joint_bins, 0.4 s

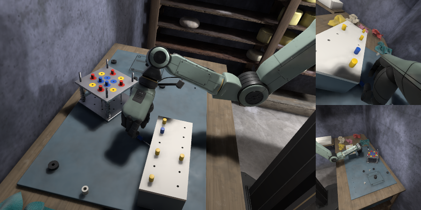R joints -6 24 84 33 -91 -60, 632 177 932, 0 0 -100, 31 95 0, 11, tips 22 34 129, 23 78 131, 8 52 89, -14 49 79. Torso joints 732. Base. Camera 547 664 1493, 5 -75 -66, -98 -17 12

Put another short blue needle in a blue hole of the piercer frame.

128 125 114 128 143 119 25 128 128 128 128 128 128 128 128 128 128 128 128 128 128 128 128
